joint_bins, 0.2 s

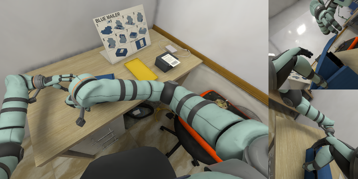R joints 68 10 -58 107 69 -101 63, 380 150 149, 6 -4 -100, 50 87 0, 53, tips 13 7 104, 17 72 105, 3 72 105. L joints 38 30 4 69 142 -110 -44, 528 208 123, 5 -68 -73, -5 73 -68, 81, tips 13 11 103, 17 -89 104, 3 -90 105. Torso joints 220. Base. Head -12 47. Camera 148 -14 572, 55 -14 -82, -20 -98 3

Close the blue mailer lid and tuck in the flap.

137 135 132 112 138 151 112 168 128 128 128 128 128 128 128 128 128 136 128 124 116 133 120 127 255 128 128 128 128 128 128 128 128 128 128 128 128 128 128 128
